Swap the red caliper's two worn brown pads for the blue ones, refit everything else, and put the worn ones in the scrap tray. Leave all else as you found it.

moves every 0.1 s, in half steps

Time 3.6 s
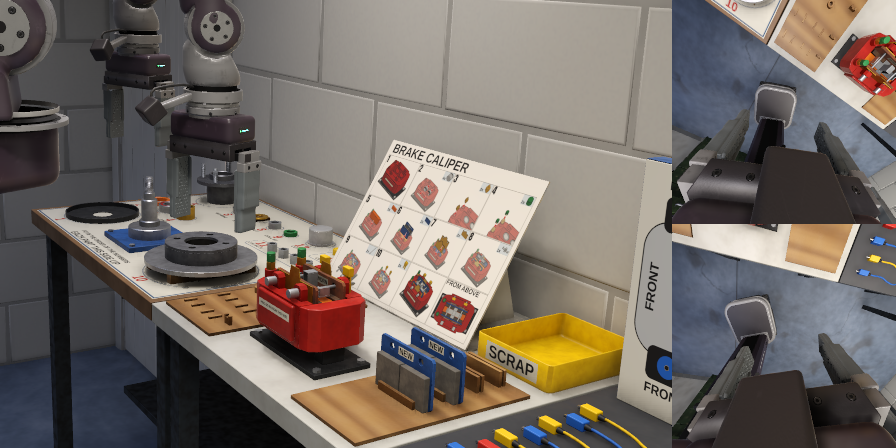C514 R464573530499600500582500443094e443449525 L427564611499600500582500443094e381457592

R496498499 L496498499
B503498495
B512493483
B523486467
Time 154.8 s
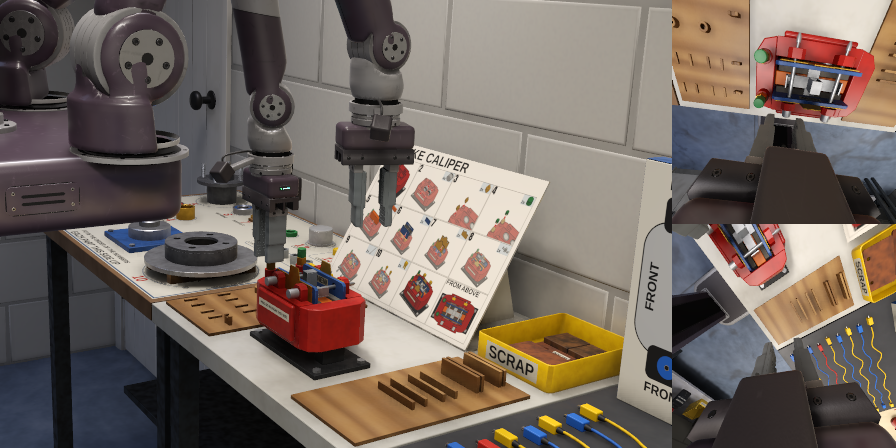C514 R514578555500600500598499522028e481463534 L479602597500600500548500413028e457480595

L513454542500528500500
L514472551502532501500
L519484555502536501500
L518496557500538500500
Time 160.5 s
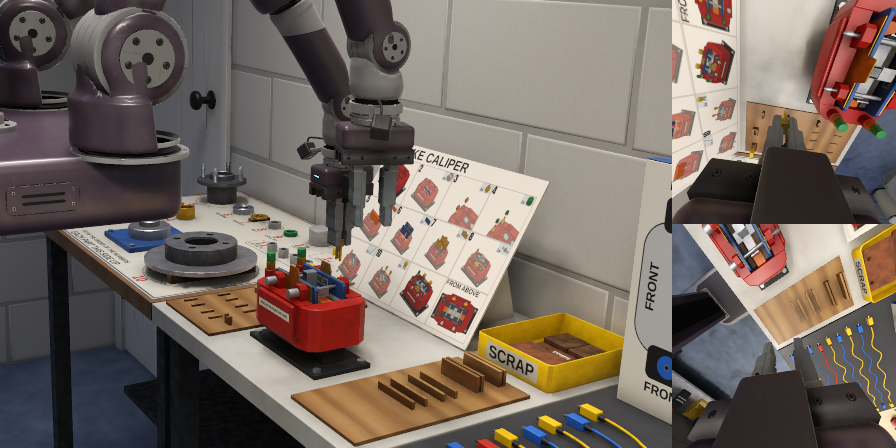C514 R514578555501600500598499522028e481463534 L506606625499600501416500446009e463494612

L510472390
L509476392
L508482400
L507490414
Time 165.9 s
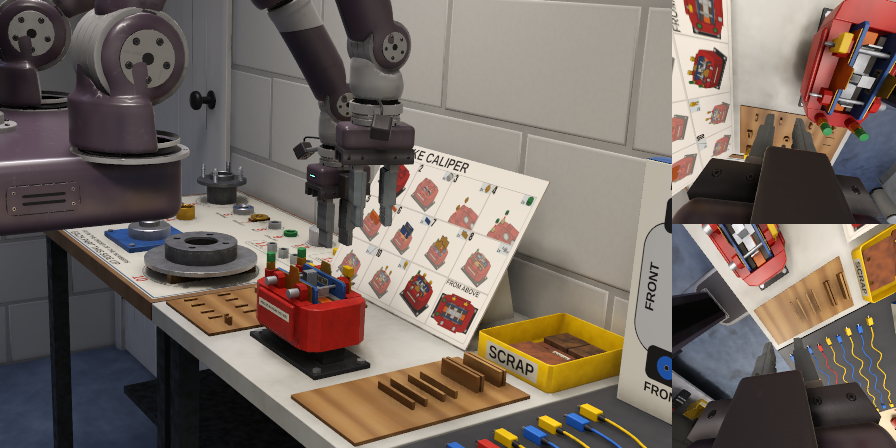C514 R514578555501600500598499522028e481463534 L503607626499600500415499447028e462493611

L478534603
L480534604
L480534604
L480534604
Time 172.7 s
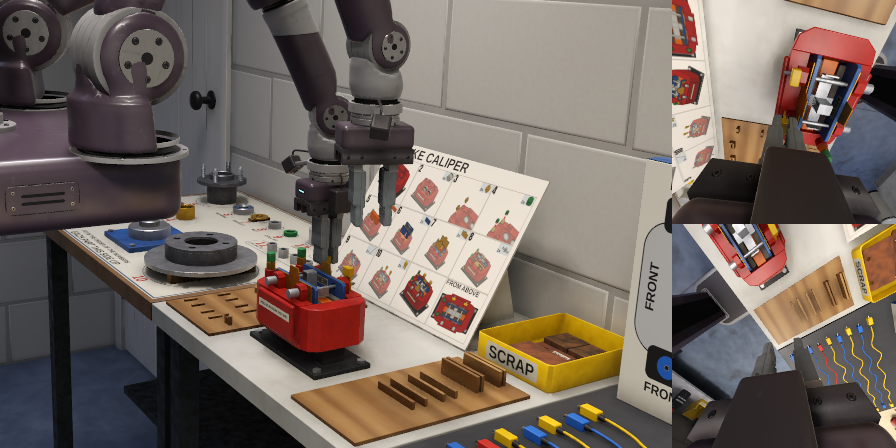C514 R514578555501600500598499522028e481462534 L500609609499600500416499446009e463492602

L496520500
L496522500
hold
L498520499
hold
L498518499
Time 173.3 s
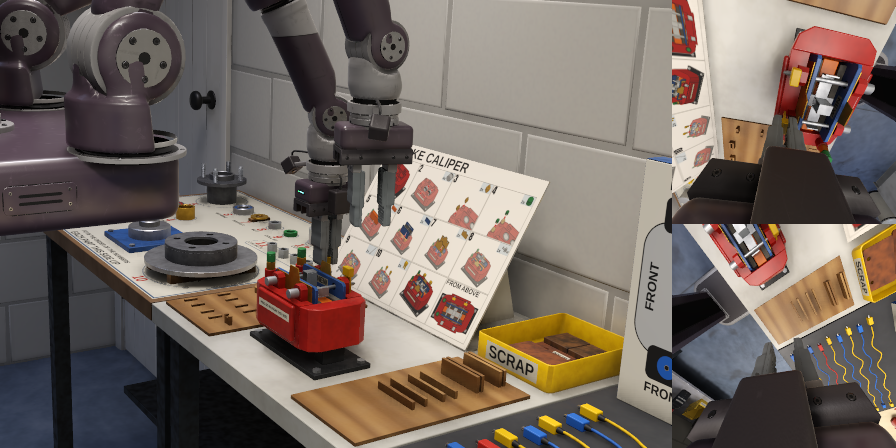C514 R514578554501600500598499522028e481463534 L500609609499600500416500446009e463493603

L498512499
L498506499
L498500499
L498494499
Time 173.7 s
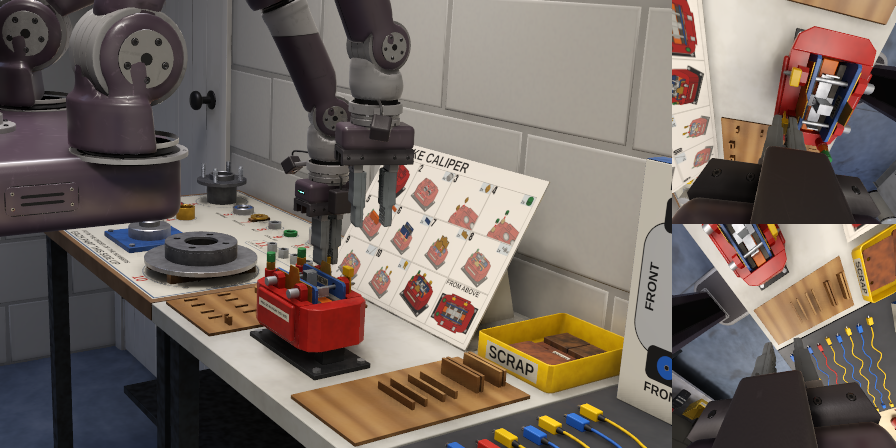C514 R514578555501600500598499522028e481463534 L500609609499600500416499446009e463492602

hold
L498492499
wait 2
L496498499
hold
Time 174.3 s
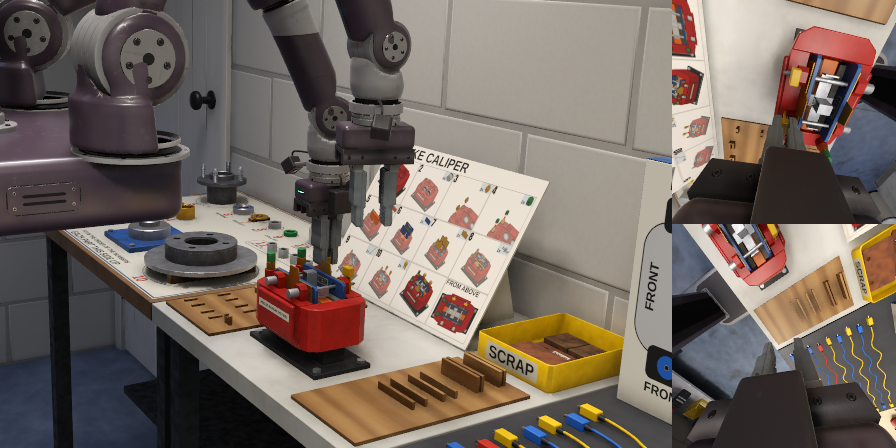C514 R514578555501600500598499522028e481462534 L500609609499600500416499446009e463492602

hold
hold
L498498499500500500500
hold
hold
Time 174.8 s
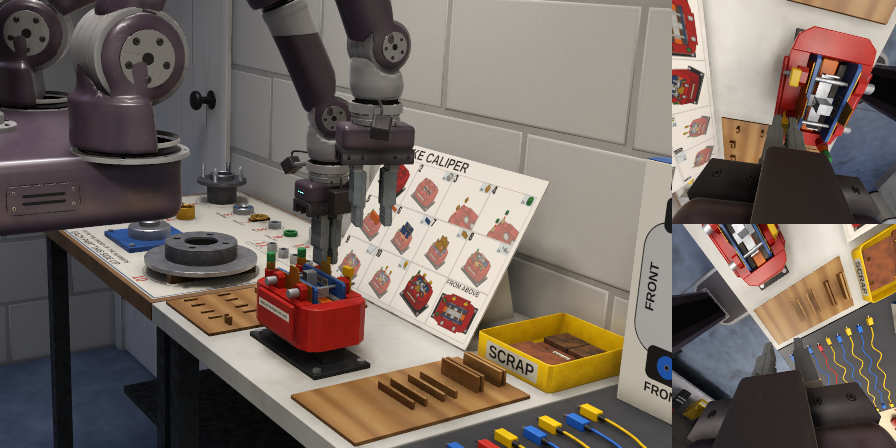C514 R514578555501600500598499522028e481462534 L500609609500600500416500446009e463492602

hold
L498498499500500500519
hold
hold
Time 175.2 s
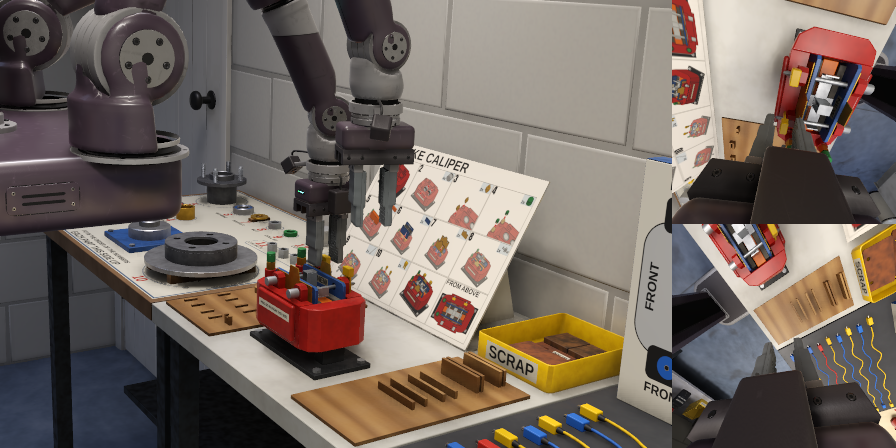C514 R514578555501600500598499522028e481463534 L500609608500600500416500446028e463492602

hold
L497494501
L497476501
L494454504
L481436514
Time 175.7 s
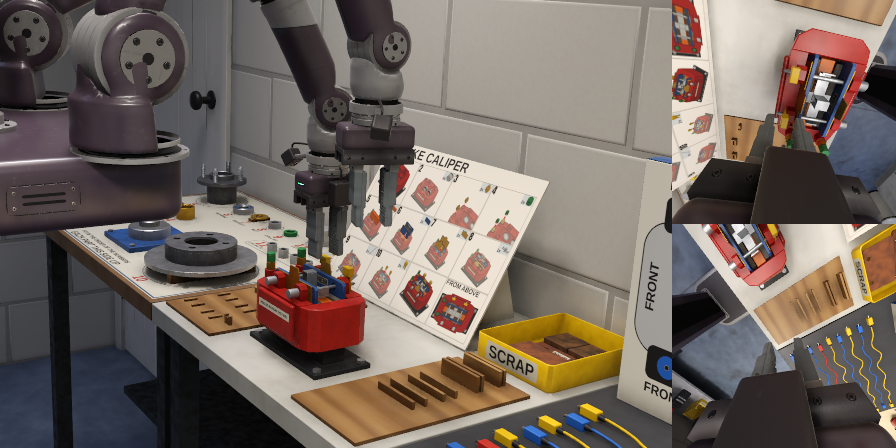C514 R514578555500600500598500522028e481463534 L500604609500600500416500446028e461488602

L464430526
L443436544
L430446556
L424456560499500502500
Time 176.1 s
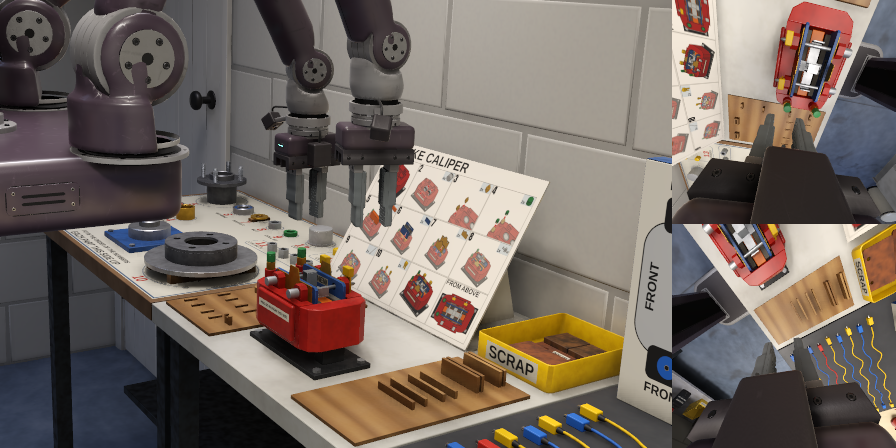C514 R514578555500600500598500522028e481463534 L490591617500600500416500446028e451475607

L428466555
L444478542
L463486528
L481492514
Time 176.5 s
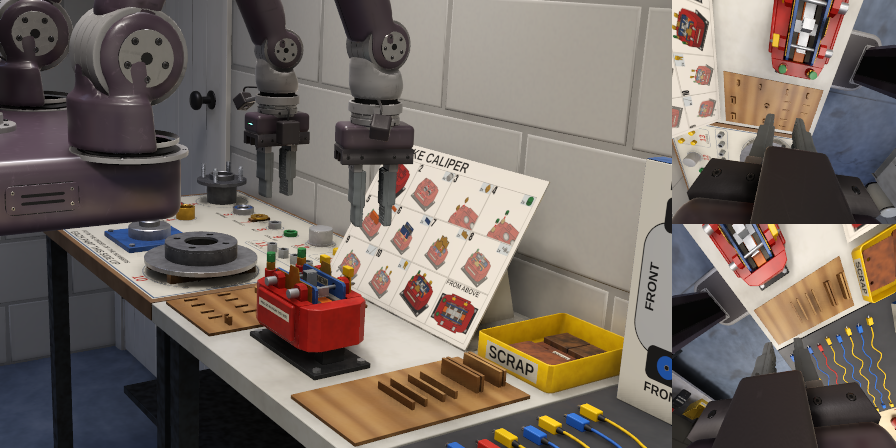C514 R514578555501600500598499522028e481463534 L478586626500600500416500446028e444469612

hold
hold
hold
hold
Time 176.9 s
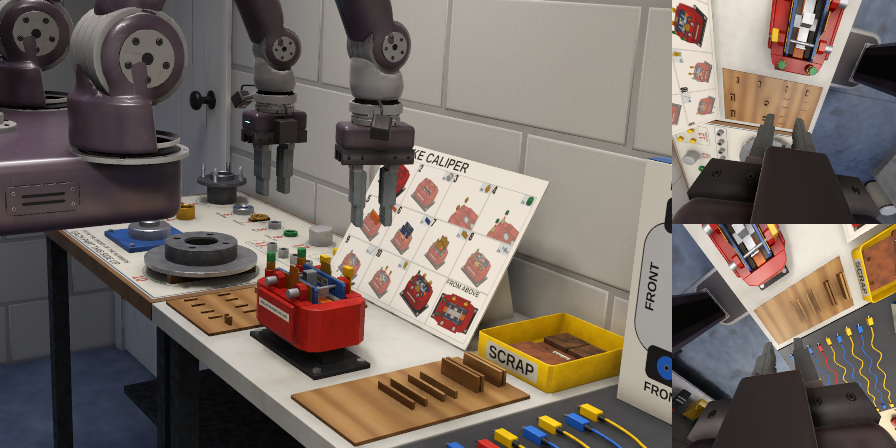C514 R514578555501600500598499522028e481463534 L478586627499600500416499446028e443469612

hold
hold
hold
hold
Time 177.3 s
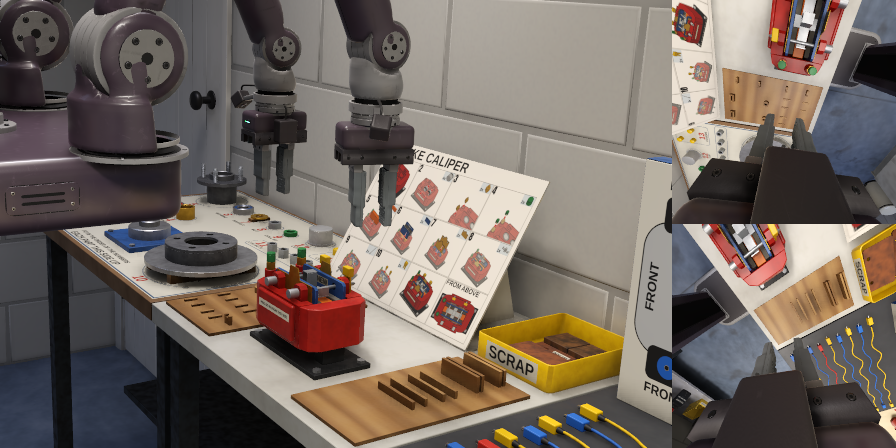C514 R514578555501600500598499522028e481463534 L478586627499600500416499446028e443469612

hold
hold
hold
hold
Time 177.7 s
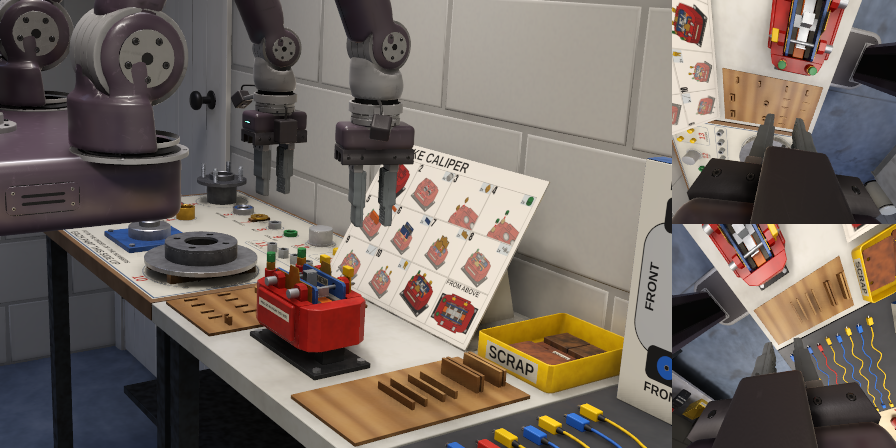C514 R514578555501600500598499522028e481463534 L478586627499600500416499446028e443469612

done
